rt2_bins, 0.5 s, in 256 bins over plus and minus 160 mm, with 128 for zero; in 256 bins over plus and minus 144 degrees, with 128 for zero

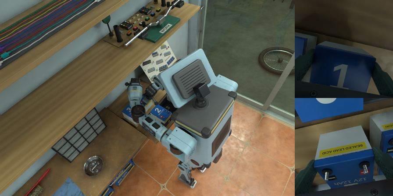R 483 15 142, 36 1 -93, -4 100 -1, 99. L 604 19 140, 20 1 -98, 3 -100 0, 99. Base. Camera -289 634 1474, 47 -39 -79, -76 -64 -14

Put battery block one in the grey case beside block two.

0 128 128 131 128 128 128 49 128 127 134 128 128 128 49 128 128 128
